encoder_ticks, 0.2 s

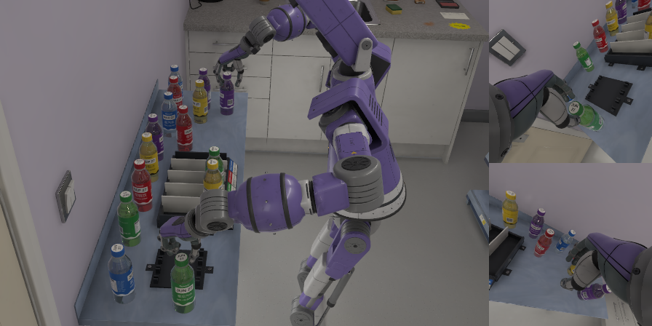R joints 121 71 -104 128 68 -71 62, 419 -241 243, 0 0 -100, 100 -1 0, 39, tips 15 20 125, 24 73 125, 6 74 125, -10 40 66. L joints 61 108 -66 96 125 -45 -42, 328 533 186, 2 0 -100, -95 31 -2, 39, tips 15 -20 124, 24 -74 125, 7 -74 125, -10 -40 66. Torso joints 534. Base. Camera 0 1376 1082, 18 -80 -58, -97 -23 3
3423,2859,861,3508,2817,1237,2751,39,15,20,125,24,73,125,6,74,125,-10,40,66,2742,3280,1294,3137,3473,1535,1567,39,15,-20,124,24,-74,125,7,-74,125,-10,-40,66,534,0,0,2048

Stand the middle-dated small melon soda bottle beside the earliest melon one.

3423,2859,861,3508,2817,1237,2751,39,15,19,125,24,73,125,6,74,125,-10,40,65,2742,3275,1275,3137,3477,1555,1556,30,15,-26,124,24,-68,125,7,-69,125,-10,-40,66,534,0,0,2048
